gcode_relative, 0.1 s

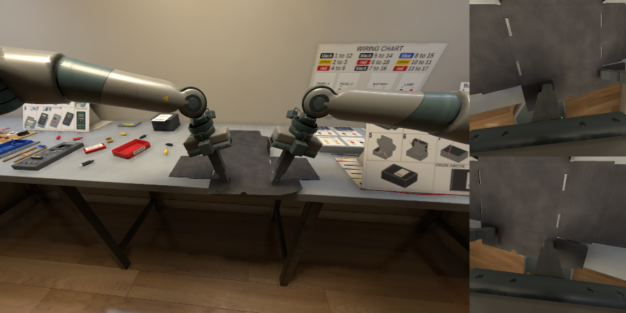R 544 -133 26, 1 27 -96, -4 -96 -27, 0. L 550 33 23, -1 -30 -95, -4 -95 30, 0. Base. Head 0 32. Camera 145 -1 363, 85 0 -53, 0 -100 0

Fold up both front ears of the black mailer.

T1 G91 G1 X-0.9 Y-26.7 Z8.7 A-3.4 B0.0 C0.0 S0.0
T2 G91 G1 X-0.4 Y0.4 Z0.3
